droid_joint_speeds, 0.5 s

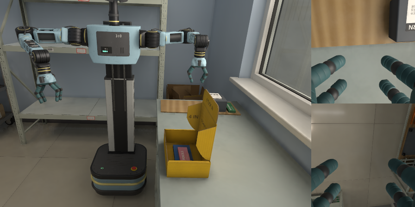R joints 110 83 -125 127 81 -63 -46, 400 -289 914, 18 14 -97, -3 99 14, 64, tips 19 -40 131, 19 40 131, -19 40 131, -19 -40 131. L joints 85 124 -84 125 93 -91 -95, 242 503 997, -1 1 -100, 10 99 1, 44, tips 19 30 131, 19 -30 131, -19 -30 131, -19 30 131. Torso joints 712. Base. Camera 1426 224 1331, -92 3 -38, 2 100 3

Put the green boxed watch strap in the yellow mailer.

[-0.07, -0.01, 0.03, -0.01, -0.02, 0.02, 0.01, 0.43, 0.000, 0.000, 0.000, 0.000, 0.000, 0.000, 0.000, 0.000, 0.000, 0.000, 0.000, 0.000, -0.01, 0.00, -0.03, 0.00, -0.02, 0.03, 0.00, 0.60, 0.000, 0.000, 0.000, 0.000, 0.000, 0.000, 0.000, 0.000, 0.000, 0.000, 0.000, 0.000, -0.081, -0.001, 0.000, 0.000]
